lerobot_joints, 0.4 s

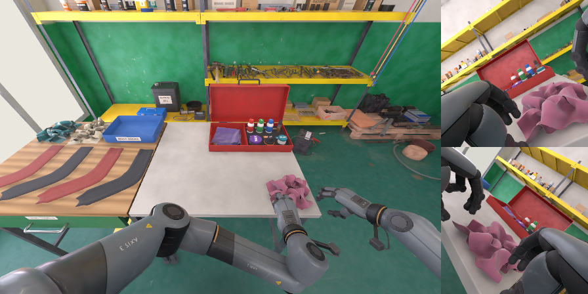R joints -33 59 12 119 92 -30 -41, 447 -396 885, 33 17 -93, 81 44 37, 40, tips 17 18 124, 26 75 125, 6 75 125, -13 41 66. L joints 55 -7 -101 78 -10 -97 123, 435 -231 881, 51 -9 -85, -86 -13 -50, 36, tips 16 -21 123, 26 -73 124, 6 -73 125, -13 -40 67. Torso joints 699. Base. Head 0 42. Camera 134 0 1461, 74 0 -67, 0 -100 0
{"right_j1.pos": -33.4, "right_j2.pos": 58.8, "right_j3.pos": 11.8, "right_j4.pos": 118.7, "right_j5.pos": 92.4, "right_j6.pos": -29.7, "right_j7.pos": -41.4, "right_grip.pos": 42, "right_thumb_x.pos": 16.9, "right_thumb_y.pos": 18.4, "right_thumb_z.pos": 123.5, "right_index_x.pos": 26.1, "right_index_y.pos": 74.8, "right_index_z.pos": 124.8, "right_middle_x.pos": 5.6, "right_middle_y.pos": 75.0, "right_middle_z.pos": 124.7, "right_ring_x.pos": -13.1, "right_ring_y.pos": 40.6, "right_ring_z.pos": 66.5, "left_j1.pos": 55.4, "left_j2.pos": -6.8, "left_j3.pos": -101.0, "left_j4.pos": 77.9, "left_j5.pos": -9.8, "left_j6.pos": -97.4, "left_j7.pos": 123.0, "left_grip.pos": 37, "left_thumb_x.pos": 16.4, "left_thumb_y.pos": -20.7, "left_thumb_z.pos": 123.4, "left_index_x.pos": 25.9, "left_index_y.pos": -72.7, "left_index_z.pos": 124.2, "left_middle_x.pos": 5.6, "left_middle_y.pos": -72.8, "left_middle_z.pos": 124.6, "left_ring_x.pos": -13.1, "left_ring_y.pos": -40.1, "left_ring_z.pos": 66.8, "t1.pos": 699.4, "forward.pos": 0.0, "left.pos": 0.0, "turn_left.pos": 0.0, "pan.pos": 0.1, "tilt.pos": 42.1}

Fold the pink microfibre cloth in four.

{"right_j1.pos": -33.4, "right_j2.pos": 58.8, "right_j3.pos": 11.8, "right_j4.pos": 118.7, "right_j5.pos": 92.4, "right_j6.pos": -29.7, "right_j7.pos": -41.4, "right_grip.pos": 42, "right_thumb_x.pos": 17.0, "right_thumb_y.pos": 18.2, "right_thumb_z.pos": 123.6, "right_index_x.pos": 26.4, "right_index_y.pos": 74.8, "right_index_z.pos": 124.8, "right_middle_x.pos": 5.6, "right_middle_y.pos": 75.0, "right_middle_z.pos": 124.6, "right_ring_x.pos": -13.3, "right_ring_y.pos": 40.8, "right_ring_z.pos": 66.6, "left_j1.pos": 54.9, "left_j2.pos": -7.6, "left_j3.pos": -101.6, "left_j4.pos": 74.8, "left_j5.pos": -9.9, "left_j6.pos": -95.2, "left_j7.pos": 123.8, "left_grip.pos": 26, "left_thumb_x.pos": 17.8, "left_thumb_y.pos": -29.8, "left_thumb_z.pos": 121.9, "left_index_x.pos": 25.8, "left_index_y.pos": -69.0, "left_index_z.pos": 124.2, "left_middle_x.pos": 5.6, "left_middle_y.pos": -68.6, "left_middle_z.pos": 123.1, "left_ring_x.pos": -13.1, "left_ring_y.pos": -40.1, "left_ring_z.pos": 63.8, "t1.pos": 699.4, "forward.pos": 0.1, "left.pos": 0.0, "turn_left.pos": 0.0, "pan.pos": 0.0, "tilt.pos": 42.0}
